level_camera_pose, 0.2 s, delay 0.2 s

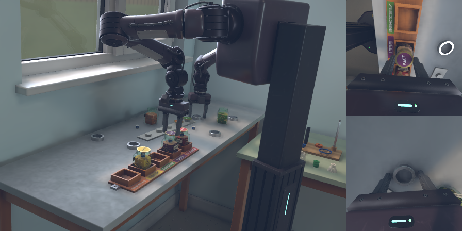R 183 585 1949, 0 100 0, 97 0 25, 70. L 39 492 1409, 0 100 0, -87 0 49, 46. Base. Camera 1421, 3 29 96, 100 -9 0
R546646737500600500597500525070 L510623602500600500413500549046 B500500500

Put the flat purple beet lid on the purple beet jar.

L510625602500600500413500549043
